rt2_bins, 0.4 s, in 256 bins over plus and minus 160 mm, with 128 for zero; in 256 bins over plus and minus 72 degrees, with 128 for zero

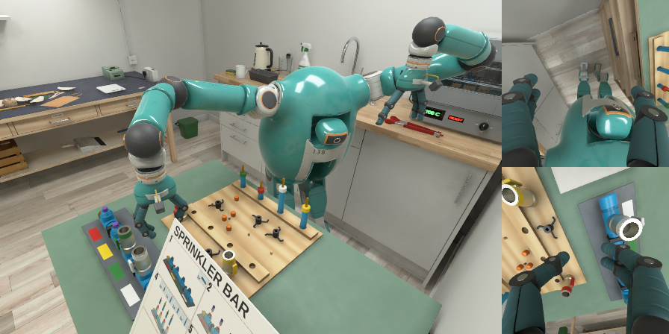R 377 -630 156, 0 1 -100, 12 -99 -1, 44, tips 0 -31 145, 12 30 146, -12 30 147. L 325 97 330, 0 0 -100, 0 -100 0, 126, tips 0 75 145, 12 -74 147, -12 -74 147. Base. Camera 899 -597 635, -79 29 -53, 34 94 2

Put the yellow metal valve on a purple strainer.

0 135 156 122 128 128 212 166 128 128 128 128 128 128 128 128 128 128 128 128 128 128 128 0 128 128 128 128 128 128 128 128 128 128 128 128
